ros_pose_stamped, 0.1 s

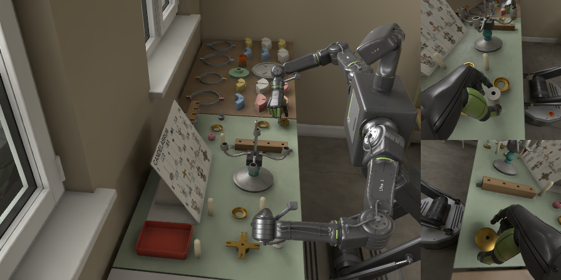R 327 -372 33, -32 11 -94, 34 94 0, 46, tips 15 5 125, 15 88 126, 6 43 74, -10 40 66, -22 39 60. L 349 387 78, -47 -28 -84, -50 87 -1, 24, tips 15 -20 125, 15 -74 125, 6 -43 75, -10 -41 66, -21 -39 60. Base. Camera 418 1376 1106, 12 -81 -57, -99 -14 -2
right_pose: {position: {x: 0.3272, y: -0.3716, z: 0.0332}, orientation: {x: -0.172, y: -0.970, z: -0.029, w: 0.172}}
right_gripper: {position: 0.0460}
right_thumb: {thumb_x: 0.0146, thumb_y: 0.0047, thumb_z: 0.1247}
right_index: {index_x: 0.0150, index_y: 0.0880, index_z: 0.1256}
right_middle: {middle_x: 0.0065, middle_y: 0.0435, middle_z: 0.0738}
right_ring: {ring_x: -0.0099, ring_y: 0.0403, ring_z: 0.0659}
right_little: {little_x: -0.0215, little_y: 0.0388, little_z: 0.0597}
left_pose: {position: {x: 0.3487, y: 0.3874, z: 0.0775}, orientation: {x: 0.247, y: -0.927, z: 0.077, w: 0.273}}
left_gripper: {position: 0.0237}
left_thumb: {thumb_x: 0.0152, thumb_y: -0.0199, thumb_z: 0.1246}
left_index: {index_x: 0.0153, index_y: -0.0737, index_z: 0.1250}
left_middle: {middle_x: 0.0062, middle_y: -0.0434, middle_z: 0.0745}
left_ring: {ring_x: -0.0098, ring_y: -0.0406, ring_z: 0.0665}
left_little: {little_x: -0.0214, little_y: -0.0392, little_z: 0.0600}
base: {forward: 0.0000, left: 0.0000, turn_left: 0.000}

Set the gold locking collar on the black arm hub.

right_pose: {position: {x: 0.3279, y: -0.3716, z: 0.0219}, orientation: {x: -0.172, y: -0.970, z: -0.031, w: 0.169}}
right_thumb: {thumb_x: 0.0147, thumb_y: 0.0041, thumb_z: 0.1246}
right_index: {index_x: 0.0151, index_y: 0.0885, index_z: 0.1255}
right_middle: {middle_x: 0.0057, middle_y: 0.0434, middle_z: 0.0732}
right_ring: {ring_x: -0.0100, ring_y: 0.0402, ring_z: 0.0658}
right_little: {little_x: -0.0213, little_y: 0.0389, little_z: 0.0598}
left_pose: {position: {x: 0.3487, y: 0.3873, z: 0.0776}, orientation: {x: 0.247, y: -0.927, z: 0.077, w: 0.273}}
left_gripper: {position: 0.0242}
left_thumb: {thumb_x: 0.0153, thumb_y: -0.0199, thumb_z: 0.1247}
left_middle: {middle_x: 0.0064, middle_y: -0.0434, middle_z: 0.0743}
left_ring: {ring_x: -0.0099, ring_y: -0.0406, ring_z: 0.0667}
left_little: {little_x: -0.0206, little_y: -0.0393, little_z: 0.0594}
